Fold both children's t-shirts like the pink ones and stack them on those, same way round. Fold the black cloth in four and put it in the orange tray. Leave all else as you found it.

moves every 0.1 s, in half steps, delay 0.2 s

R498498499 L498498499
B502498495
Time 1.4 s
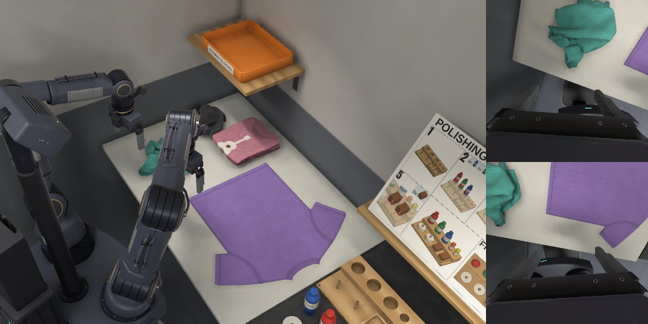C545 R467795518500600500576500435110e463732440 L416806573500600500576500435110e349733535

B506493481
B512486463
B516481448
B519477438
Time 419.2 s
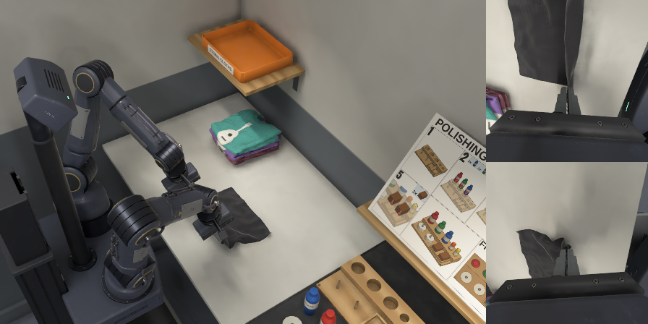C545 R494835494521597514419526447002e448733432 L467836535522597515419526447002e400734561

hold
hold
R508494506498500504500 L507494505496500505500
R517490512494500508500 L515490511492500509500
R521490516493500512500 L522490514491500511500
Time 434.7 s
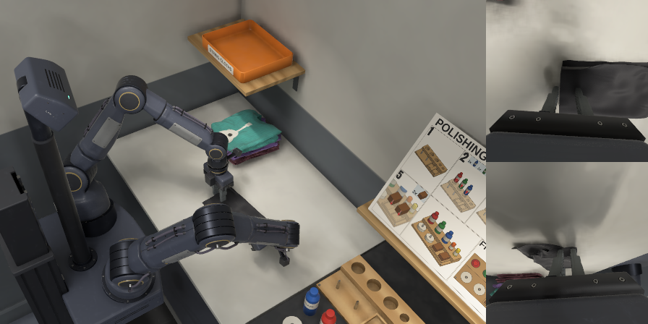C545 R518848507457574552423500436013e492753445 L492850550503600496561495421032e426746558

L498502499500500500495
L499502497500500500491
L502502496
L503500493499500497490
L503500493
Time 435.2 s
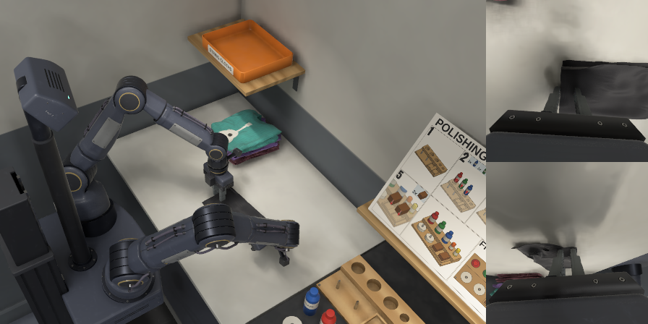C545 R517848507457574552423500436013e492753445 L492850550503600496561496421023e426746558

L502500496498500499497
L502500496
L502502496500500500496
L501502494
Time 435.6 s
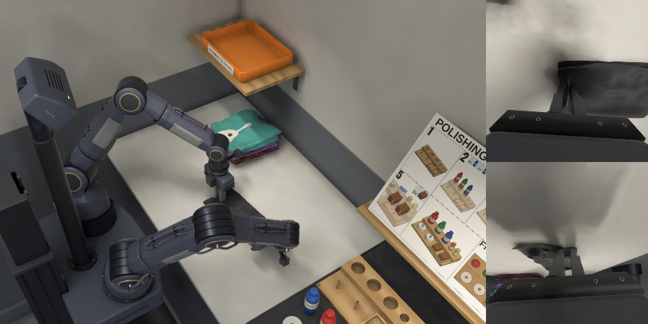C545 R517848507457574552423500436013e492753445 L493850548503600496561495421014e427746558

L500502496500500500497
L500502496
L500502496
L500502496
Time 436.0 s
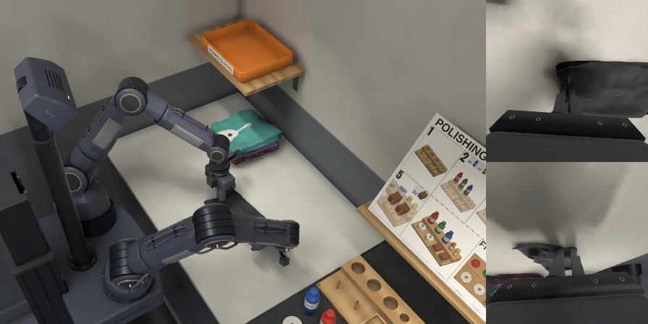C545 R517848507457574552423500436013e492753445 L493850548503600496561495421005e427746557

L501502498
L499502497
hold
hold
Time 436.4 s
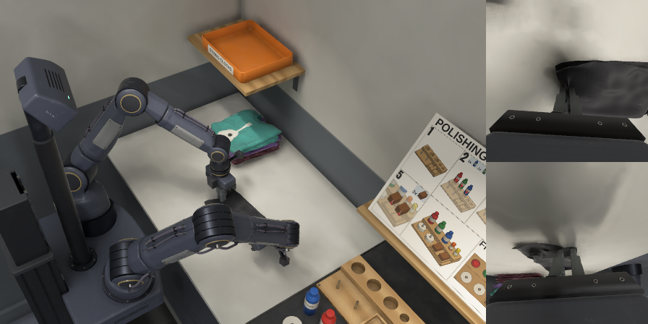C545 R517848507457574552423500436013e492753445 L494850547503600496561495421005e428747557

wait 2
L498492499
L501480498
L502472494500500500495
L503472493
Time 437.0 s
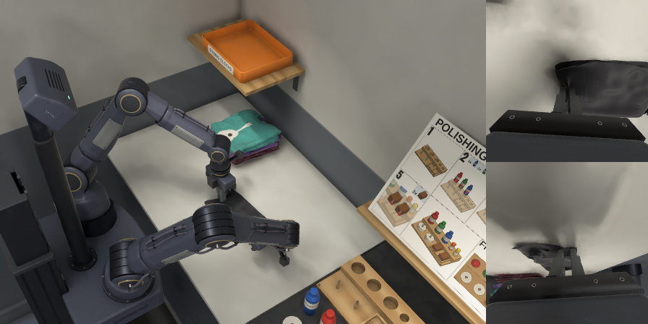C545 R518848507457574552423500436013e492753445 L494849547503600496561495421005e427747557

L506474492
L506476492
L507478490502500501500
R497500501 L507478488
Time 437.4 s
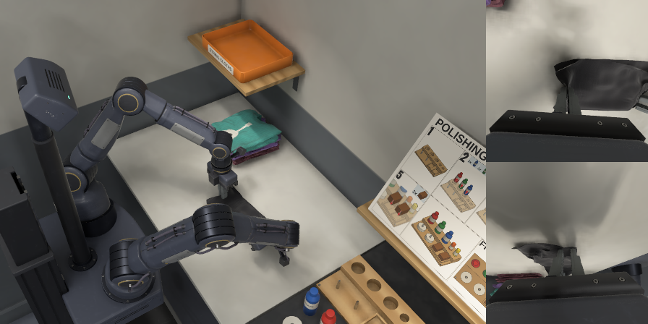C545 R518848507457574552423500436013e492753445 L495844545503600496561495421003e426745556

L510480487504498502500
L513480486503498503500
L514480482503498503500
L515480480504498502500
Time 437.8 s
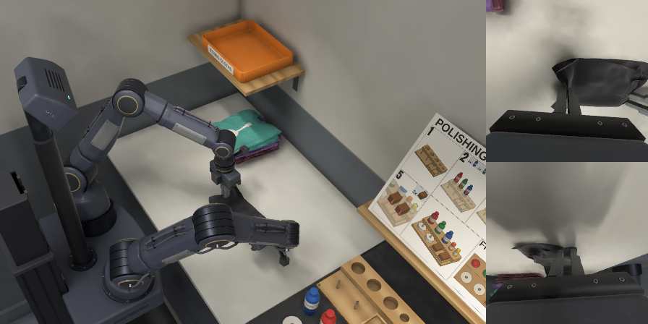C545 R517848507457574552423500436013e492753445 L498839542502600498562497422003e427745554

L517480477504498502500
L517480475504498502500
L520482474503498503500
L521484472503498503500
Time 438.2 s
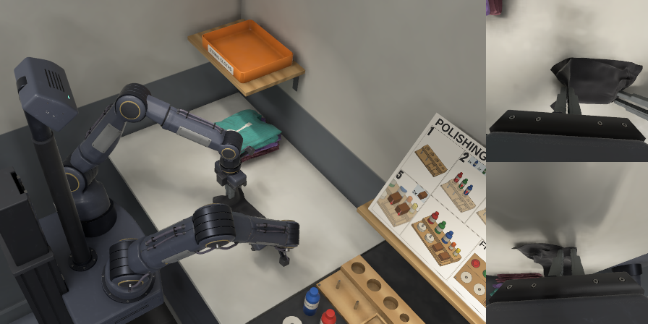C545 R518848507457574552423500436013e492753445 L502835538500600500563500422003e429747550

L522484470504498502500
L522484470502498501500
L514490482502498501500
hold
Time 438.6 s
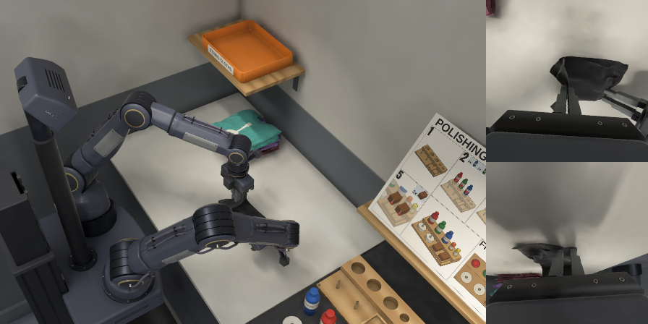C545 R518848507457574552423500436013e492753445 L507832532498600502564503423003e433750545

hold
hold
hold
hold
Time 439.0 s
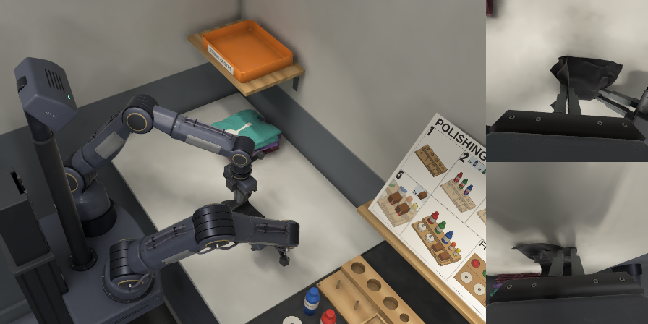C545 R518848507457574552423500436013e492753445 L508831530498600503565504424003e435751543

R498494499 L498498499
R499486497 L499498497
R502478496 L502498494
R502474494500500500503 L503498493
R507468488 L507500490502498501500
R514458478500500500504 L509502489503498503500
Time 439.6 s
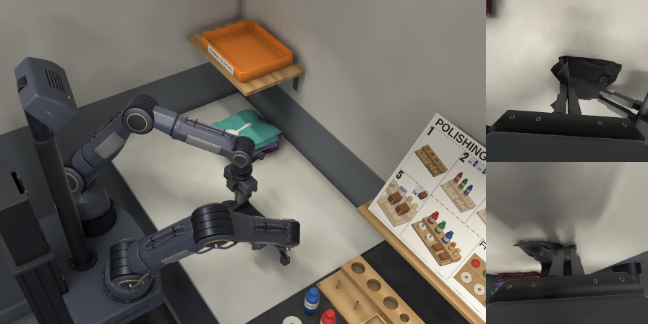C545 R518845506457574552423500436013e490752444 L509831530498600503565504424003e435751542

R525448467 L512504483503498503500
R532444462 L515506480504498502500
R537440455 L516506479504498502500
R535444454500500500503 L518508479503498503500
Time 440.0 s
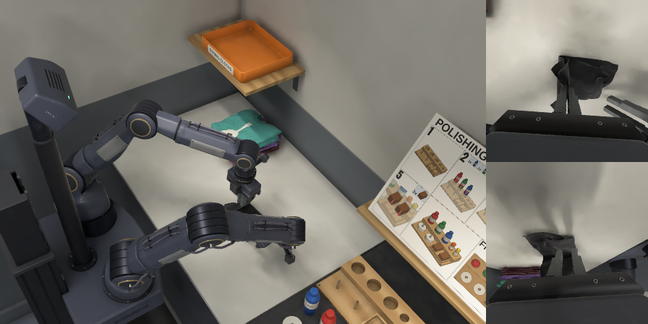C545 R521837502457574552423500436017e488750443 L511832527496600504565506425003e438754540

R532450457 L518508479503498503500
R528460462498500499500 L515508480504498502500
R521468466495500496500 L512508481504498502500
R515476471491500492500 L511508485
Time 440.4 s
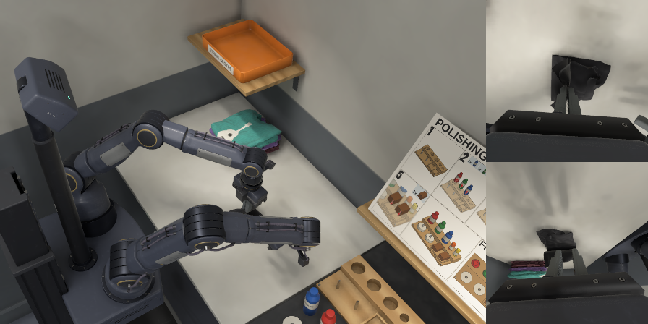C545 R529826492457574552423500436020e486749440 L515834522494600507566509426003e443760535

R510480472487500490500 L511510485502498501500
R506482472487500490500 L509510484502498501500
R504484471487500490500 L508512486502498501500
R502484470487500490500 L510514487
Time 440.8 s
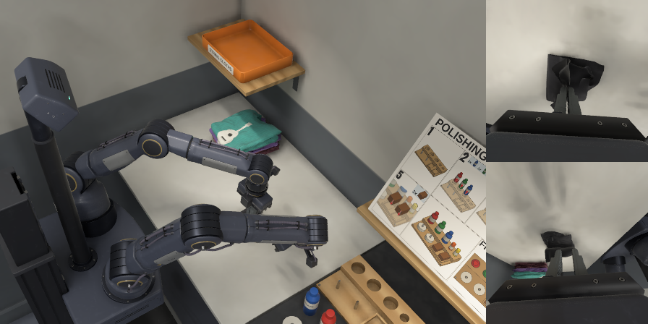C545 R534820484462580546423500436020e483747440 L519836518492599509567512427003e448767531

R498486471488500488500 L510514487502498501500
R495490472490500489500 L508514486
R491492474489500491500 L507514488502498501500
R490494478489500491500 L507514490
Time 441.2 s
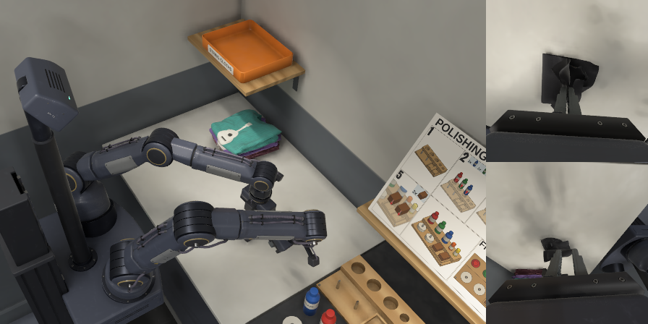C545 R534817478468587539423500436020e478744439 L521839515491599510568513428003e451773528

R490496487492500494500 L502510494
hold
R498498499
hold
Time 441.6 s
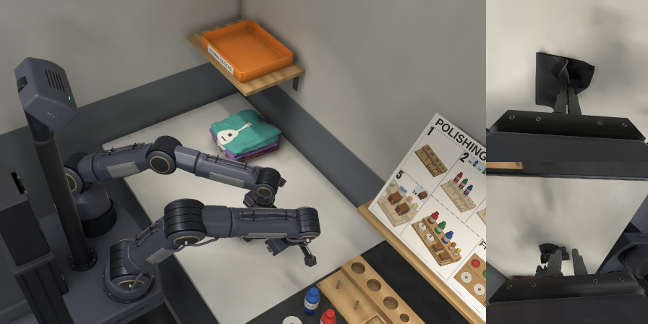C545 R533816474473590533423500437020e475742438 L523842513491599510569514429003e452776526

L497498501
L501504498498500499500
L502512496
L502512496497502497500
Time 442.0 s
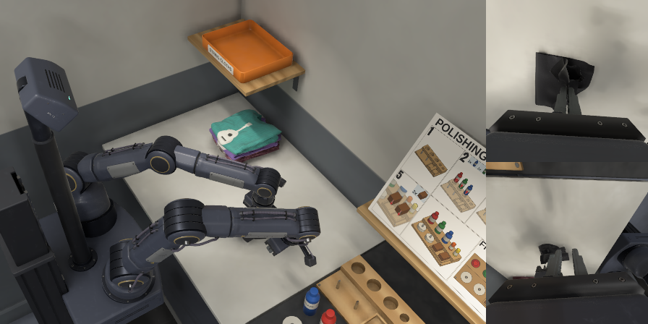C545 R533816474473590533423500437020e475742438 L523842513491599510569514429003e452776526

L499508497495502496511
hold
L497500501498500499525
L497500501499500497500
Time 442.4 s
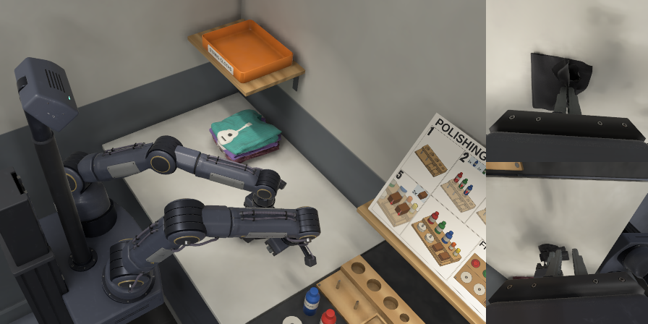C545 R533816474473590533423500437020e475742438 L524844512493599508568511428003e452776527

L496498500499500497528
L495496502
L494496504498500499514
L493496506496500498500
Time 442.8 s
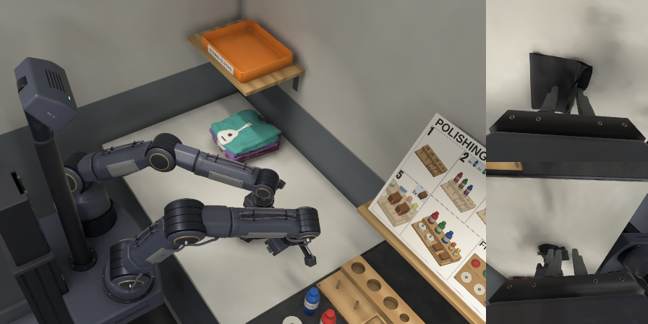C545 R533816474473590533423500437020e475742438 L524844512494600507568509428042e452775528

L493494506
hold
hold
hold
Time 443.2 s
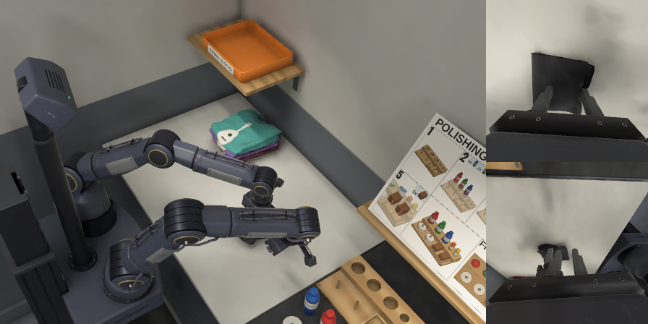C545 R533816474473590533423500437020e475742438 L523844513495600505568507427056e451772529

L502484496499500497500
L503470493
L503464493497500497500
L502468496
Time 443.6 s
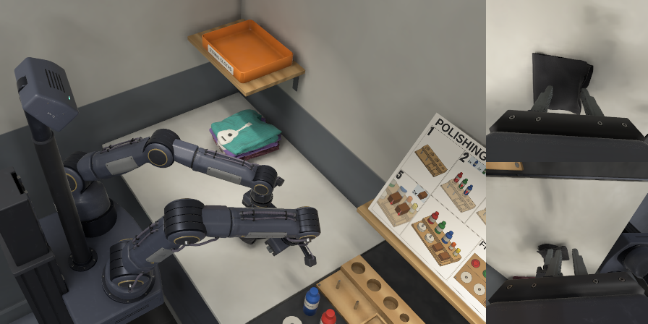C545 R533816474473590533423500437020e475742438 L523842513496600505568506427056e450772529

L500476500497500497500
L498486499497500497497
L497492503495500496500
L493496506493500495500
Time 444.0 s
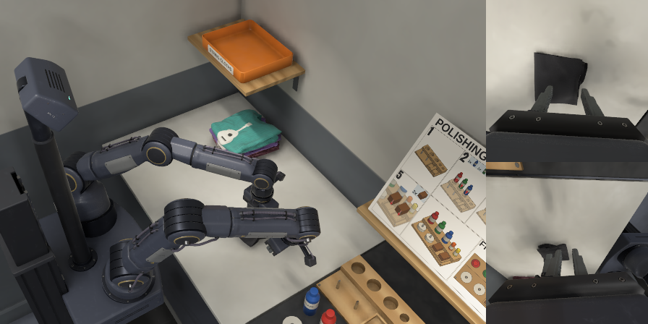C545 R533816474473590533423500437020e475742438 L524836512498600503568504427056e450771529

L489498510492502492500
L485498515491502492500
L480498520491502492494
L476498525491502492490
